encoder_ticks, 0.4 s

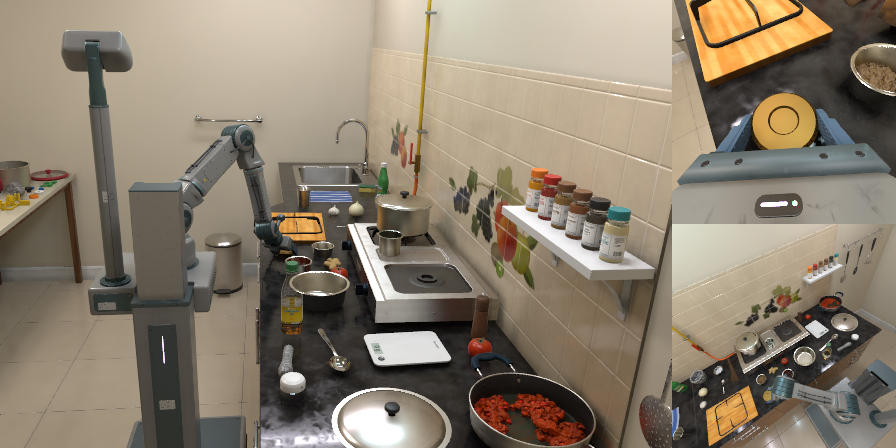R joints 39 51 -14 124 149 50 16, 457 -380 18, 69 -34 -64, -44 -90 0, 86. Torso joints 592. Base. Camera -1747 -296 861, 94 -12 -31, -12 -99 3
2490,2634,1888,3459,3740,2622,2230,86,592,0,0,2048

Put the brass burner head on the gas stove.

2523,2562,1868,3484,3715,2581,2274,76,592,0,0,2048
